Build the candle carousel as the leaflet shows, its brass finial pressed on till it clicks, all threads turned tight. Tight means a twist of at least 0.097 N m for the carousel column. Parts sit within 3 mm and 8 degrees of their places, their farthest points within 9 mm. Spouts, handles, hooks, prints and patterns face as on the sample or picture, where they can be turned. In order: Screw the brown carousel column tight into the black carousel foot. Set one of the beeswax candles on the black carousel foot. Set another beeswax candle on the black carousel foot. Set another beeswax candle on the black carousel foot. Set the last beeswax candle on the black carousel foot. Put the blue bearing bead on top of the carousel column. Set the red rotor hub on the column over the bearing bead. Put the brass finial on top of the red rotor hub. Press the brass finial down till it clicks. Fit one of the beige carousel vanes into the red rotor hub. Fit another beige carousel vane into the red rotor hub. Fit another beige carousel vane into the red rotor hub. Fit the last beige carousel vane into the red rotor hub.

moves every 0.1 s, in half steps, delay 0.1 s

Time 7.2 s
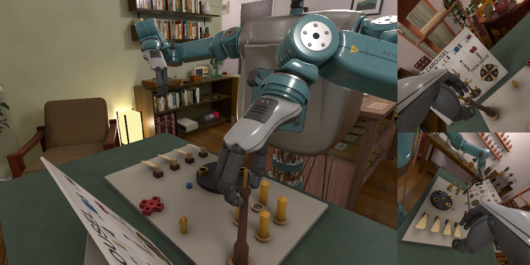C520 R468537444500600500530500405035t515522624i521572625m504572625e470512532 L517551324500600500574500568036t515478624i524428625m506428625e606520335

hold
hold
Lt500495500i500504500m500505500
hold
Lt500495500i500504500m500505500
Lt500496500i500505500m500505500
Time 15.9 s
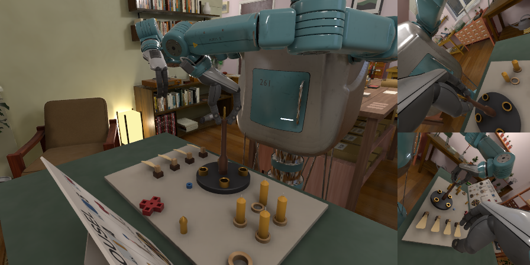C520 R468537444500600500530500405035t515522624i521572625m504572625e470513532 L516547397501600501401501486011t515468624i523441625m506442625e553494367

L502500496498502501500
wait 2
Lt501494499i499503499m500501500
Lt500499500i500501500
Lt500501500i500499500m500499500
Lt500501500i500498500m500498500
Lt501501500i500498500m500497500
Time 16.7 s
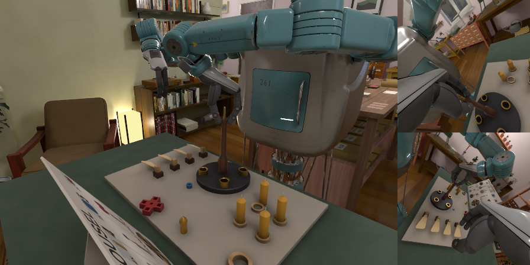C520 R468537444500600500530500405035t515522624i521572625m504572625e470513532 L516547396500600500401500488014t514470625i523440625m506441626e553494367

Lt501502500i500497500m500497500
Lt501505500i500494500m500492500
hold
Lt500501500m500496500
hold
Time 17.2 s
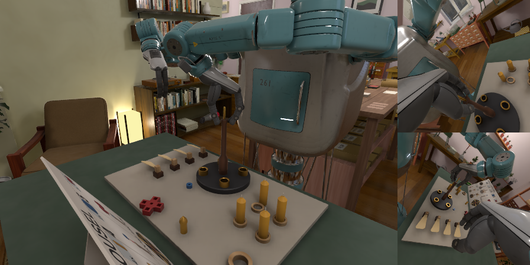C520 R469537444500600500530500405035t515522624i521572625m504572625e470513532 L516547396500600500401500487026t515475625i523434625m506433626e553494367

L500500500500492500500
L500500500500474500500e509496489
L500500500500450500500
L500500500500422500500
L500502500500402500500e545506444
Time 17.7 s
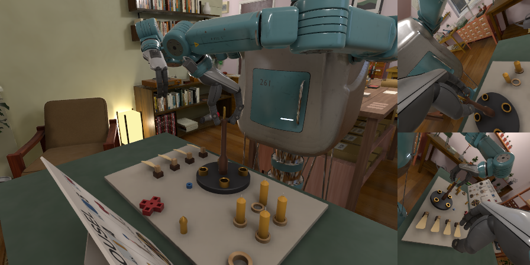C520 R468537444500600500530500405035t515522624i521572625m504572625e470512532 L516547396500600499408500462026t515474625i523433625m506433626e557495362

L499500498501394502500
L500498500501394502500e572492431
L500500500502394499500
L500500500502394499500e581484442
L500500500501394502500
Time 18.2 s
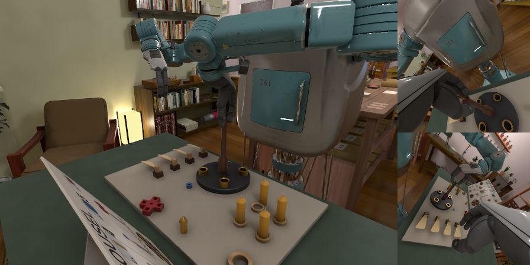C520 R468537444500600500530500405035t515522624i521572625m504572625e470513532 L516547396501600500479500402026t515474625i523433625m506433626e574493345

L502498499499394503500e580458462
L502498499501398502500
L500498500501406502500e549420499
L501500502503424501500
L501498502502442499500e510412529
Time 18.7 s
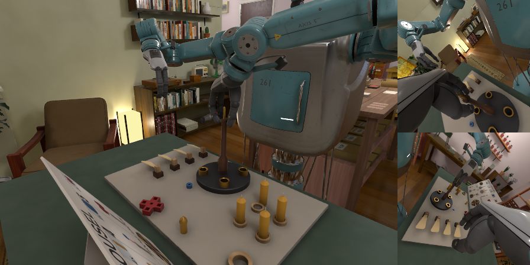C520 R469537444500600500530500405035t515522624i521572625m504572625e470513532 L516547396500600499565500424026t515474625i523433625m506433626e589476341

L498500501500452500500
L497500499500454500500
L500500500500456500500e484416563
L503500501500458500500e490452540
L502500503502458499500e499502498
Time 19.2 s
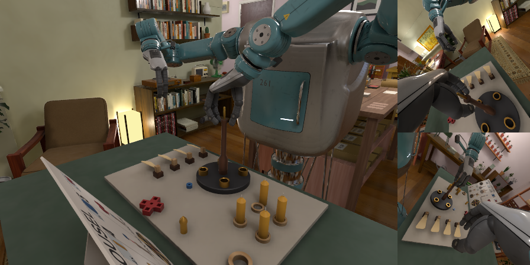C520 R468537444500600500530500405035t515522624i521572625m504572625e470513532 L516547396500600499591500458026t515474625i523433625m506433626e587456354

L500500500502458499500e503536472
L498498497500458500500e499544469
L497498499498454501500
L498500501498430501500
L500500500500406500500e445494536
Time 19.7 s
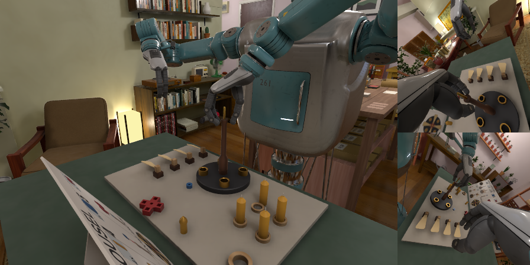C520 R469537444500600500530500405035t515522624i521572625m504572625e470512532 L516547396500600499600500499026t515474625i523433625m506433626e584463350

L498500501501396502500
L498500501500394500500e424488569
L500500500500392500500
L500498500498392501500
L500500500498394501500e436538545
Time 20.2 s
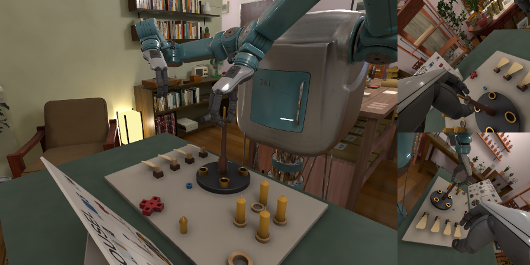C520 R468537444500600500530500405035t515522624i521572625m504572625e470513532 L516547396500600501558500581026t515474625i523433625m506433626e566462366

L500502500500398500500e442576514
L502502499499418498500e457582497
L502500499499442498500e472566497
L502500499500470500500
L500502500500490500500
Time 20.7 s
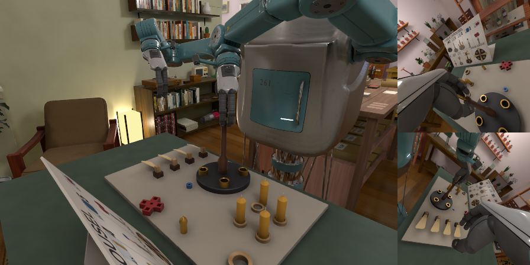C520 R469537444500600500530500405035t515522624i521572625m504572625e470513532 L516547396500600500488500599026t515474625i523433625m506433626e556478368

L500500500
hold
Lt500495500i500503500m500504500
Lt500493500i500505500m500506500e500510493
hold
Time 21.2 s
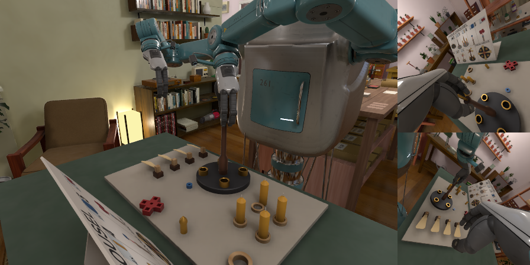C520 R468537444500600500530500405035t515522624i521572625m504572625e470513532 L516547396500600500487500599020t515470625i523436625m506436626e556479368

Lt500499500i500505500m500506500
Li500505500m501506499
L499500498t500500499i500505500m501506499
Li500505500m500506500
Lt500493498i500501499m500501499
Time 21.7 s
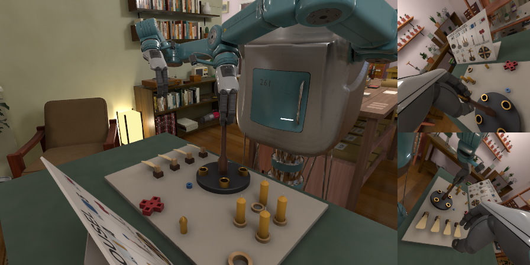C520 R469537444500600500530500405035t515522624i521572625m504572625e470513532 L516547396500600500487500599013t515471625i524443626m507444626e556480368

Lt501489498i500501499m499501499
hold
L500498500500506500500t501492498e501510494
L500498500500524500500i499503499m500503498e506512487
L501500497500548500500
L501500497500576500500
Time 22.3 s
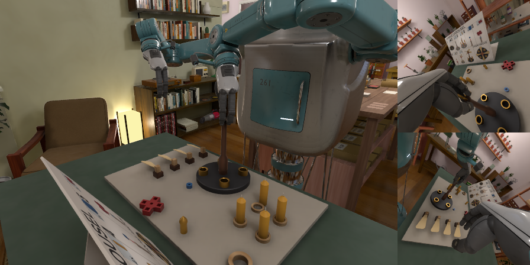C520 R468537444500600500530500405035t515522624i521572625m504572625e470512532 L516547396500600500499500600012t516469624i524441625m506443625e558481365

L500500500500596500500
L500500500500604500500e560486442
L502500499500606500500
L502500499500606500500e580500436
L502500499502606499500
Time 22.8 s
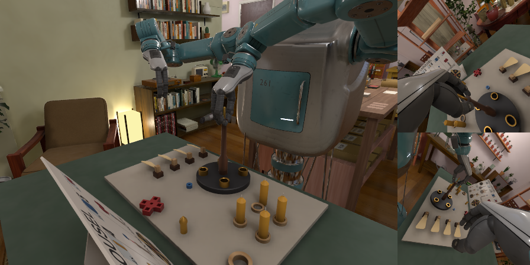C520 R468537444500600500530500405035t515522624i521572625m504572625e470512532 L516547396500600499578500563012t516469624i524441625m506443625e574479349

L502500499502606499500
L502500499502604499500t499494499m500503499e577512457
L502500499502594499500
L502500499502584499500
L502502499502578499500
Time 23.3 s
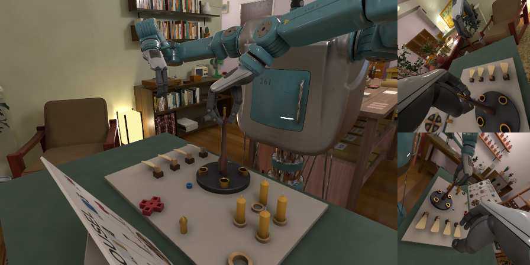C520 R468537444500600500530500405035t515522624i521572625m504572625e470512532 L516547396500600499597499476012t516467624i524439626m506442625e590481339

L500500500503574501500
L500500500503574501500e497562488
L500500500502580499500e480592492
L502500499501590497500
L502500499500600500500
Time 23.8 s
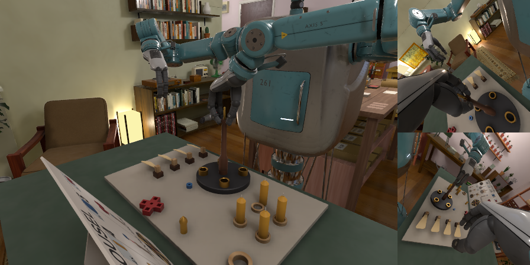C520 R468537444500600500530500405035t515522624i521572625m504572625e470513532 L516547396500600500557500418012t516467624i524439626m506442625e587496338

L502500499500606500500
L502502499500606500500e422520544
L502502499500606500500
L502500499499608498500e416490562
L502500499497608499500
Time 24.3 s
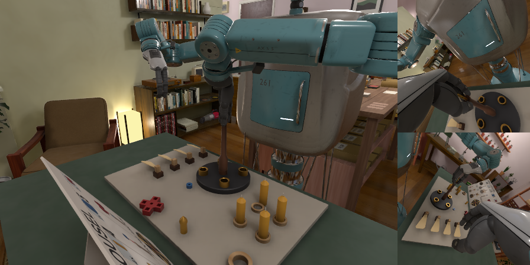C520 R468537444500600500530500405035t515522624i521572625m504572625e470513532 L516547396500600501466501406012t515467624i524440626m506441626e567501350

L502500499498606501500e433478566
L503500498498606501500e443456566
L502500496497596499500e459452558
L501500497499576498500
L501500497500550500500
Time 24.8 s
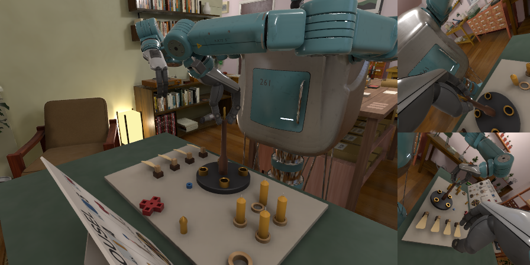C520 R468537444500600500530500405035t515522624i521572625m504572625e470512532 L516547396500600500404500471012t514468625i524441625m506442625e554493366

L501500497500524500500
L501500497498506501500
hold
hold
Lt501497499i500502499m500502499
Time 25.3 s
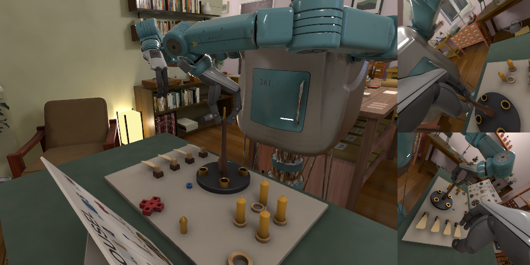C520 R468537444500600500530500405035t515522624i521572625m504572625e470512532 L516547396500600500401500488012t514468625i524441625m506442625e553493367

Lt500499500i500501500m500501500
Lt500501500i500499500m500499500
Lt500501500i500498500m500498500
Lt500502500i500497500m500497500
Lt500503500i500497500m500497500
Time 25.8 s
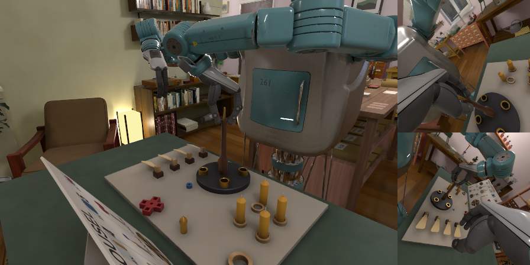C520 R469537444500600500530500405035t515522624i521572625m504572625e470512532 L516547396500600500401500487017t514471625i524439625m506439626e553493367

Lt501505500i500494500m500492500
Lt501503500
Lm500496500
hold
L500500500500490500500
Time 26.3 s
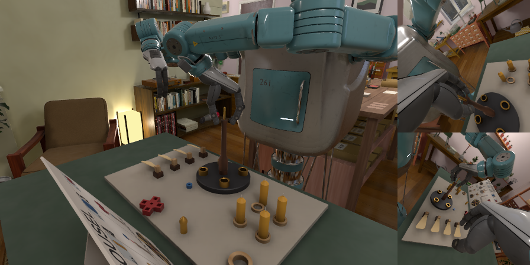C520 R468537444500600500530500405035t515522624i521572625m504572625e470512532 L516547396500600500401500487027t515474625i524433625m506432626e553493367

L500500500500470500500
L500500500500444500500t500499500e518500473
L500500500500418500500
L500500500500400500500e550502441
L502500499501394502500
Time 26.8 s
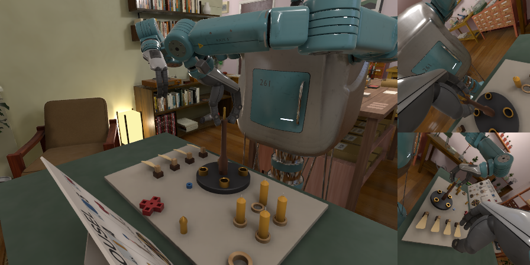C520 R468537444500600500530500405035t515522624i521572625m504572625e470513532 L516547396500600499424500435026t515474625i524433625m506432626e560494358

L502500499501394502500e570494432
L500500500503394501500
L500500500502394499500e582482443
L500500500500392500500
L500500500501394502500e578454466
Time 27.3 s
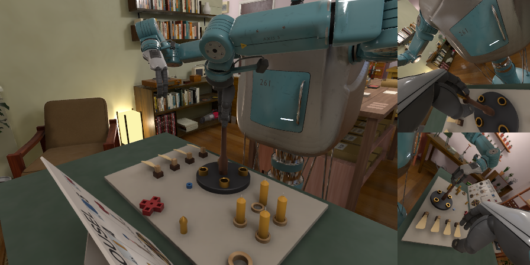C520 R468537444500600500530500405035t515522624i521572625m504572625e470512532 L516547396501600499513499401026t515473625i524433625m506432626e579490343

L500500500501400502500
L500498500501410502500
L501498502501428502500e524416518
L501498502501444502500e504410536
L500500500500452500500e492406550
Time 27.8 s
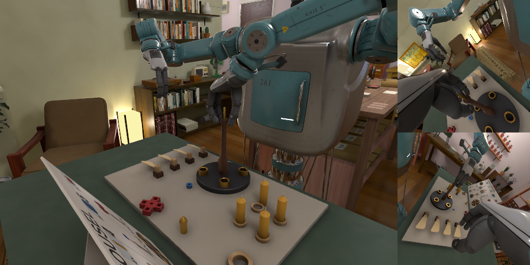C520 R469537444500600500530500405035t515522624i521572625m504572625e470513532 L516547396500600500577500436026t515473625i524433625m506432626e589470344

L498500501500454500500
L500500500500456500500e478408579
L503500501502462499500
L503500501502466499500
L499500498500466500500e505530471
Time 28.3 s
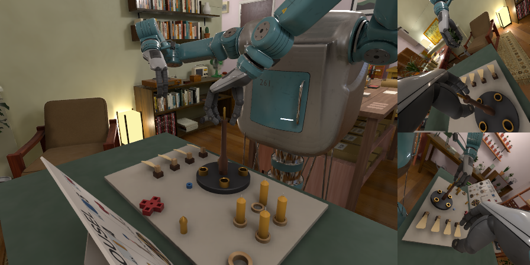C520 R468537444500600500530500405035t515522624i521572625m504572625e470513532 L517547396500600500595499468026t515473625i524433625m506432626e587454356

L497500499500466500500
L497500499500466500500
L498500501500458500500
L500500500500432500500
L500500500500406500500e447500532
